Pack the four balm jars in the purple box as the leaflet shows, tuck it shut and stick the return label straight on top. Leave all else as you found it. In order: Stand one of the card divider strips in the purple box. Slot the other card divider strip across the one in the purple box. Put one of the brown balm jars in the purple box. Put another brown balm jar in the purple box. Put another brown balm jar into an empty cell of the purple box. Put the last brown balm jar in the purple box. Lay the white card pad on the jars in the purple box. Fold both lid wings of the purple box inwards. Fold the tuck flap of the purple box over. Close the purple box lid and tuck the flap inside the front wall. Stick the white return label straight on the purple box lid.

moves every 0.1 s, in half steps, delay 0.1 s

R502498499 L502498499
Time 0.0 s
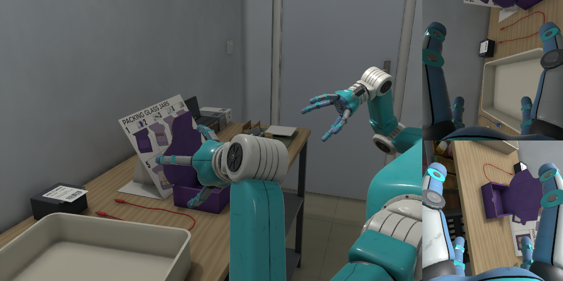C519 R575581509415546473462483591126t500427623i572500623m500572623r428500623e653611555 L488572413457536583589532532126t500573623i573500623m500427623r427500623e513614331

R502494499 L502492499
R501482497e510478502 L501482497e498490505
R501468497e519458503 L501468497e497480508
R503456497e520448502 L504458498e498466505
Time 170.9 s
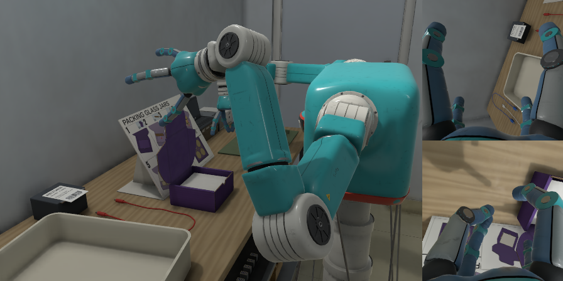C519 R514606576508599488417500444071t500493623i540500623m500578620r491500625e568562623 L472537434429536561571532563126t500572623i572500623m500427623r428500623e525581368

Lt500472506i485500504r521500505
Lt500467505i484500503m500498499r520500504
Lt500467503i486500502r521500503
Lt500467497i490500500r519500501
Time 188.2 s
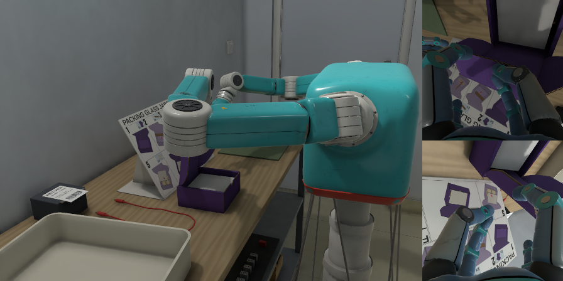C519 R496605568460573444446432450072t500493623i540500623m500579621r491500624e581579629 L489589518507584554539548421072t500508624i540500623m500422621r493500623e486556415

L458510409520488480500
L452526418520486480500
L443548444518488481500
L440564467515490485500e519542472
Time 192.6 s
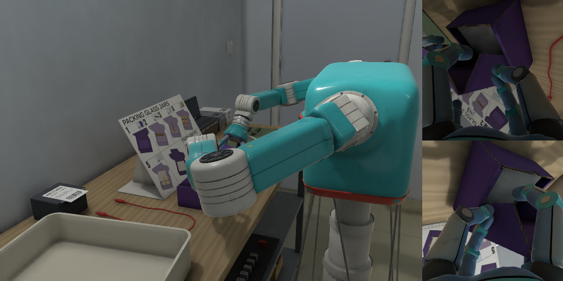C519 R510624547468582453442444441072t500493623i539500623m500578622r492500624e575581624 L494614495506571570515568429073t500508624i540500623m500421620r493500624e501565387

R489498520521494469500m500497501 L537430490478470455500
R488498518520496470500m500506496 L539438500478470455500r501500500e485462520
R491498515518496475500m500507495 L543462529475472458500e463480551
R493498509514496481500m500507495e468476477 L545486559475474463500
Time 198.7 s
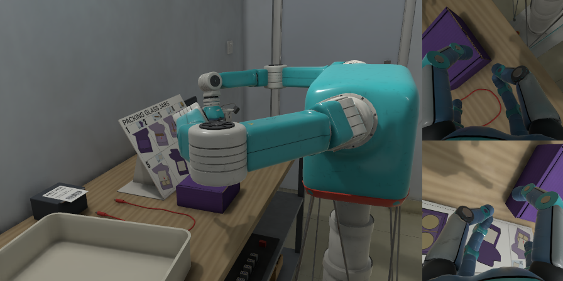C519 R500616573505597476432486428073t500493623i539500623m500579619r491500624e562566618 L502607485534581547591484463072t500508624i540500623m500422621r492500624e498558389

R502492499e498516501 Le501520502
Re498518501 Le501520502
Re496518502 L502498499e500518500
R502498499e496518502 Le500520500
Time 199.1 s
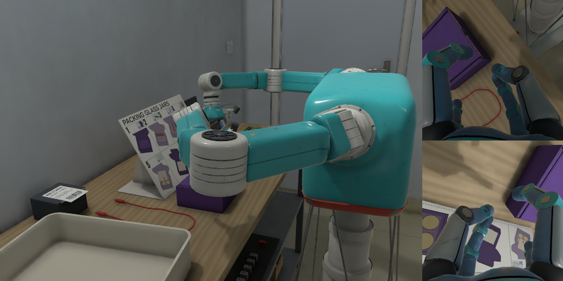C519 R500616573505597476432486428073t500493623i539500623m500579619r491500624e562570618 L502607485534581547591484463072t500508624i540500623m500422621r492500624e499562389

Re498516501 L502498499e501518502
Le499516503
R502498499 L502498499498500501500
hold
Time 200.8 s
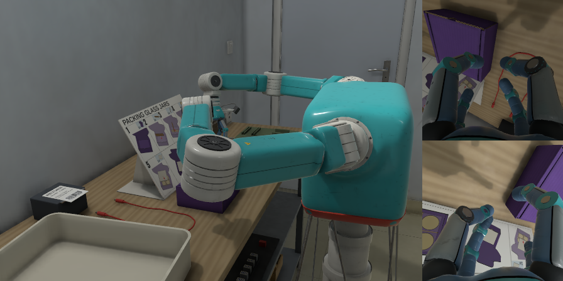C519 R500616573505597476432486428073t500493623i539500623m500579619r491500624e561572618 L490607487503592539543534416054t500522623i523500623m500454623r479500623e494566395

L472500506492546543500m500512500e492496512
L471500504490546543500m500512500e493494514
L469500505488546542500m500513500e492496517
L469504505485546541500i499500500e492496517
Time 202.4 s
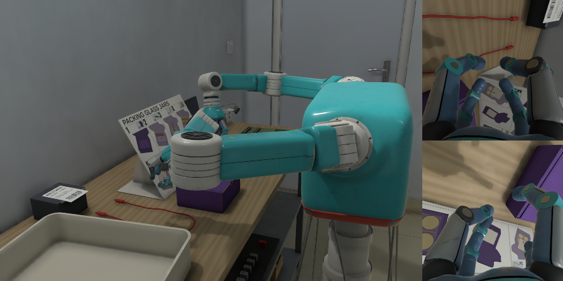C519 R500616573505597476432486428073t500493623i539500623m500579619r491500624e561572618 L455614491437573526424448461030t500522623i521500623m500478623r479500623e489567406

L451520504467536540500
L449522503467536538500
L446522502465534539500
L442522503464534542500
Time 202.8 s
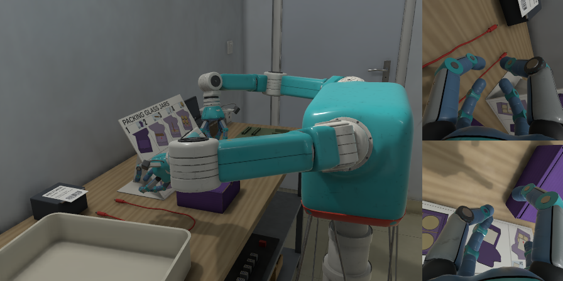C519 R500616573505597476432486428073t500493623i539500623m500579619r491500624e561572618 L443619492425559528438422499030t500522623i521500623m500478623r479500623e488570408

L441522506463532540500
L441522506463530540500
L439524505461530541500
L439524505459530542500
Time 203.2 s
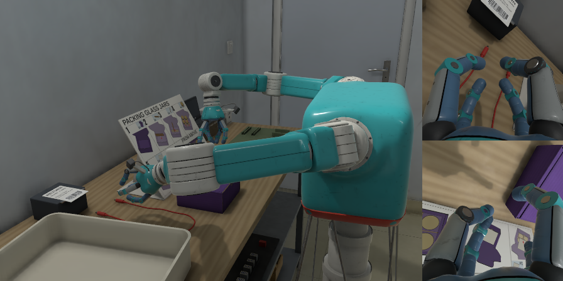C519 R500616573505597476432486428073t500493623i539500623m500579619r491500624e561572618 L429624493416544532468412536030t500522623i521500623m500478623r479500623e486574411

L440522507458528540500e491512530
L442520508458526538500
L451512508464520533500
L465510504475514524500
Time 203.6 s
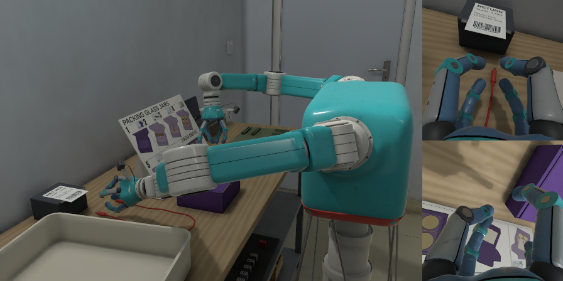C519 R500616573505597476432486428073t500493623i539500623m500579619r491500624e561572618 L415629495413530538503425566030t500522623i521500623m500478623r479500623e485577417

L483502501486508513500
hold
L502496499
hold
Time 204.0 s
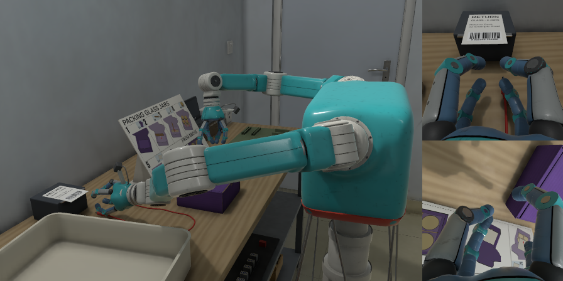C519 R500616573505597476432486428073t500493623i539500623m500579619r491500624e561572618 L412630495412526540513432572030t500522623i521500623m500478623r479500623e484578419

L498496501t500496500i496500500m500504500r504500500
L477494503503498501500t500495500m500505500
L455494506503496501500t500495500i495500500m500505500r504500500
L449498509500496500500t500497499i495500498m500506498r505500498
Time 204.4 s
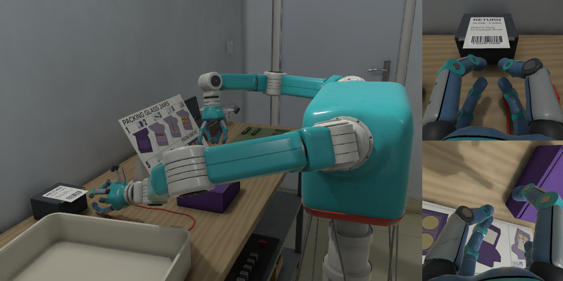C519 R500616573505597476432486428073t500493623i539500623m500579619r491500624e561572618 L406630496412526539512431572022t500517623i518500623m500482623r482500623e484579422

L456494510500496500500t500489495i484500492m500517492r516500492
L465494511t500497499i496500499m500504499r503500499
L472496510t500493497i491500496m500509496r509500496
L474496509t500505503i507500504m500493504r493500504
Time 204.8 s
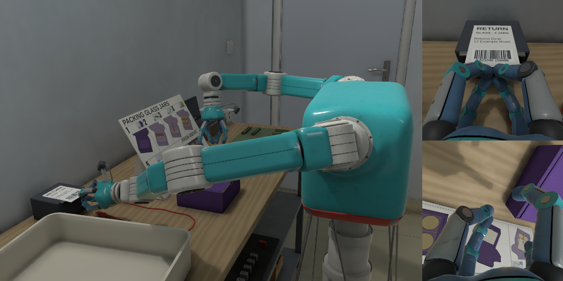C519 R500616573505597476432486428073t500493623i539500623m500579619r491500624e561572618 L398630498411526537510431572006t500511621i509500620m500491620r490500620e483581428

L476496510
L488496507m500493503
L496496502
Lt500501500r499500501
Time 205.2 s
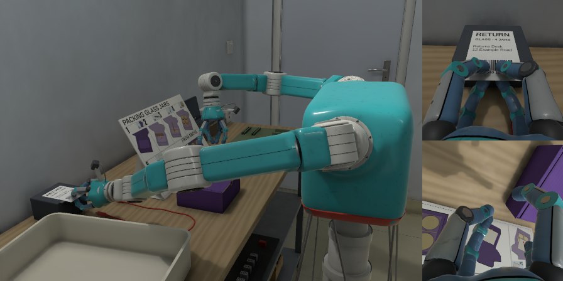C519 R500616573505597476432486428073t500493623i539500623m500579619r491500624e561572618 L394630500411526537510431572017t500515623i515500623m500485623r484500623e483582431

hold
Lt500495500i496500500m500504500r503500500
Lm500505500r505500500
Lt500495500i495500500m500505500r505500500
Lt500495500i495500500m500505500r505500500
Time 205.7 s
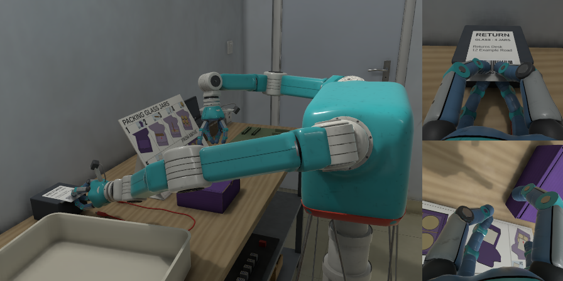C519 R500616573505597476432486428073t500493623i539500623m500579619r491500624e561572618 L394630500411526537510431572009t500511623i512500623m500488623r488500623e483582431

Lt500495500i495500500m500505500r505500500
Lt500495500i495500500m500505500r506500500
Lt500500499i494500500m500506500r506500500
Lt500497498i497500498m500504498r503500498
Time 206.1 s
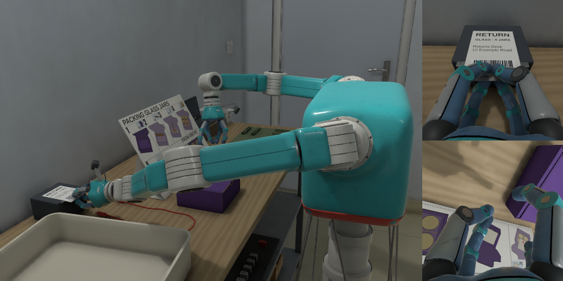C519 R500616573505597476432486428073t500493623i539500623m500579619r491500624e561572618 L394630500411526537510431572003t500508624i508500624m500491625r491500625e483582431

Lt500493496i492500495m500508495r508500495
Lt500490495i488500492m500513492r512500492
Lm500512492
Lr512500493
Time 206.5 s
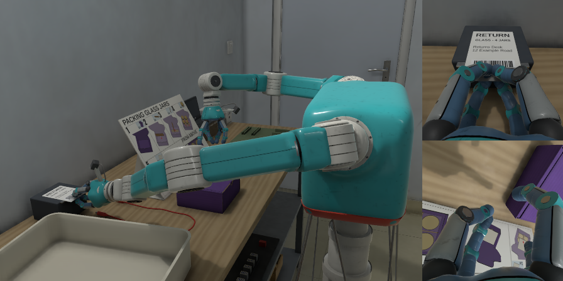C519 R500616573505597476432486428073t500493623i539500623m500579619r491500624e561572618 L394629500411526537510431572000t500507623i508500623m500493623r492500623e483582431

hold
hold
L506484498
L507468497498500501500
L509460496
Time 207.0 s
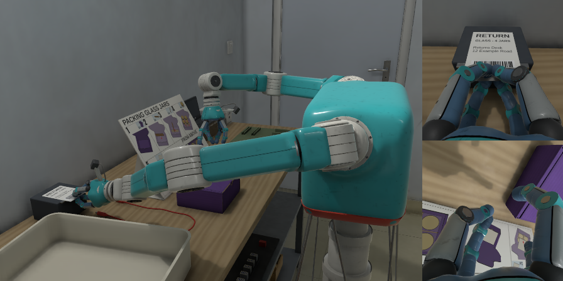C519 R500616573505597476432486428073t500493623i539500623m500579619r491500624e561572618 L394628500411526537510431572000t500506623i507500623m500493623r493500623e483580431

L508454494t500493496i490500494m500509495r509500494
L507448495
L508442494
L511442495
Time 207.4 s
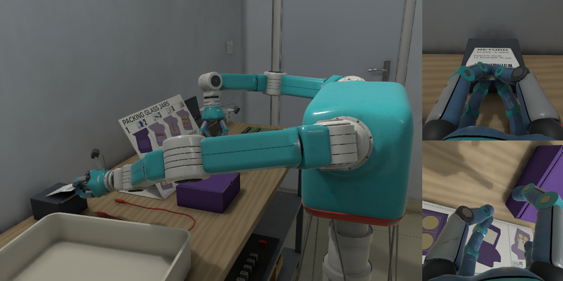C519 R500616573505597476432486428073t500493623i539500623m500579619r491500624e561572618 L396618499411526537510432572000t500506623i507500623m500493623r493500623e483572427

L509448496
L506470498
hold
hold
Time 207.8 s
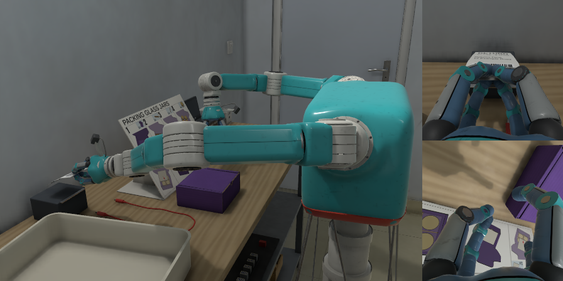C519 R500616573505597476432486428073t500493623i539500623m500579619r491500624e561572618 L397610499411526537510432572000t500506623i507500623m500493623r493500623e483567425

L502496499
hold
hold
L502496499
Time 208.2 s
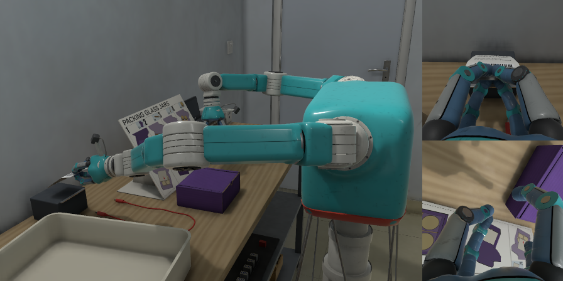C519 R500616573505597476432486428073t500493623i539500623m500579619r491500624e561572618 L397610499411526537510432572000t500506623i507500623m500493623r493500623e483567425

hold
L502494499i489501494r509501496
hold
hold
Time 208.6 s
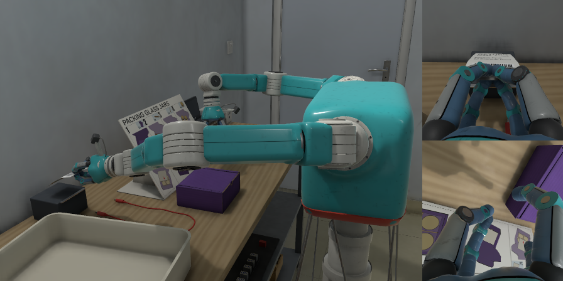C519 R500616573505597476432486428073t500493623i539500623m500579619r491500624e561572618 L397610499411526537510432572000t500506623i507500623m500493623r492500623e483567425

hold
L520494511i490500495r509501495
L541490524
L556486533
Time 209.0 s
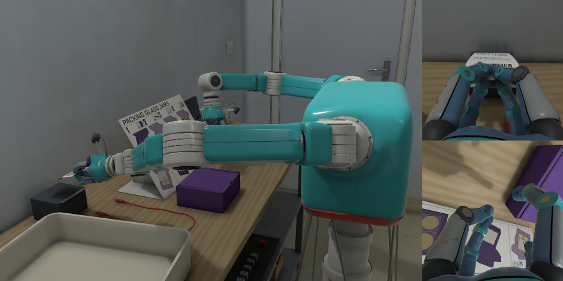C519 R500616573505597476432486428073t500493623i539500623m500579619r491500624e561572618 L400609500411526537510432572000t500506623i507500623m500493623r493500623e483566425

L564486538
L567488539
L562486538t500495497i492500495m501507496r507501495
L553488532r508501495
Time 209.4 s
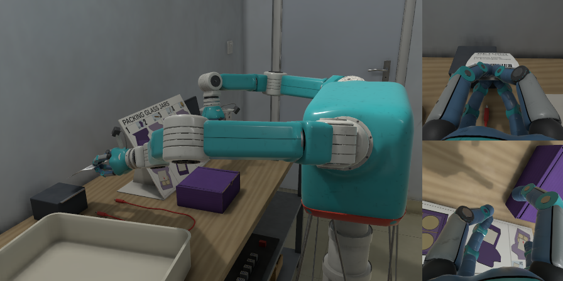C519 R500616573505597476432486428073t500493623i539500623m500579619r491500624e561572618 L413607509411526537510432572000t500507623i507500623m500493623r493500623e483563428

L540490522r507501496
L520492511t500494497r507501496
L506496504r507501496
Lr507501496
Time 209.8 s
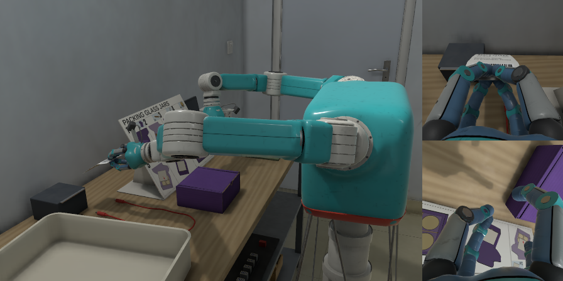C519 R500616573505597476432486428073t500493623i539500623m500579619r491500624e561572618 L420606513411526537510432572000t500507623i507500623m500493623r492500623e483562430

L502496499i492500496r508501496
Lr508501496 B499500501
Lr508502496 B491500506
Lr508502496 B476500515
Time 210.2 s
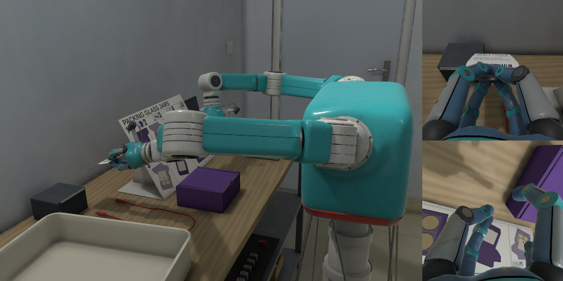C519 R500616573506597476432486428073t500493623i539500623m500579619r491500624e562572617 L420606513411526537510432572000t500507623i507500623m500493623r492500623e485562428

Lm501507497r507502496 B462500524
L512490493m501507497r507502496 B454500530
R504496498 Lr507502496 B452500534
Lm501507496r507502496 B458501533
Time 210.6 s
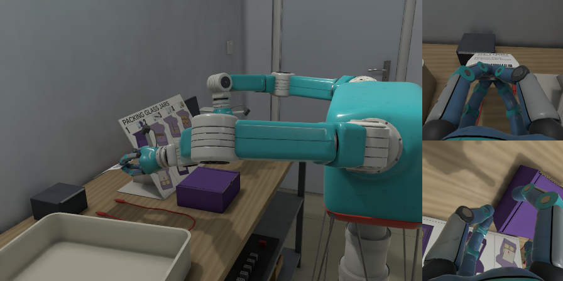C519 R513615561507597477437486424073t500493623i539500623m500579619r491500624e572572608 L437605495409525531506432573001t500507623i507500623m500493623r492500623e508562414

R496500500 Lm501507496r507502496 B470502527
Lm501507496r507502496 B485503520
Lm501507496r507502496
R496500502 Lm501507496r507502496
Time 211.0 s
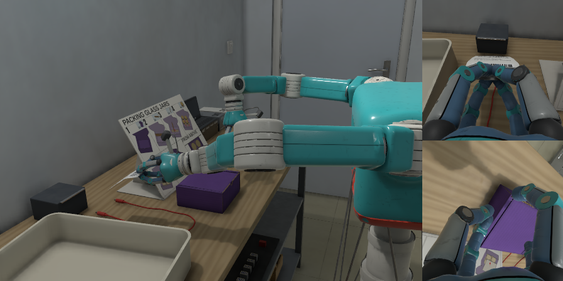C519 R519615552508597477441486421073t500493623i539500623m500579619r491500624e574572604 L447606483407525527502432573000t500507623i507500623m500493623r492500623e519562407

L501496502m501507496r507502496
Lr507502497
Lr507502497
Lm501507497r507502497
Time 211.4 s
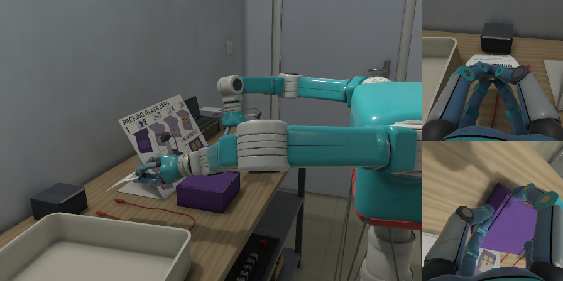C519 R519615551508597477442486420073t500493623i539500623m500579619r491500624e574572604 L447606482407525526502432573001t500507623i507500623m500493623r492500623e519562407

Lm501507497r507502496
Lr507502496
Lm501507496r507502496
R502498499500502500500 L504496500m501507496r507502496 B500500500
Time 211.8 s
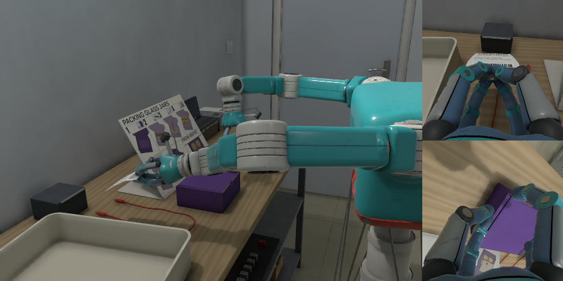C519 R518616551508597477442486420073t500493623i539500623m500579619r491500624e573572604 L446606482407526526502432573001t500507623i507500623m500493623r492500623e519562407

R504496500496514495500 L524496516500502500500m501507496r507502496
R511490500493528490500 L549494533m501507496r507502496
R515488500490542487500 L567494549500504500500m501507496r507502496
R517488499487550484500 L577498556500506500500m501507496r507502496
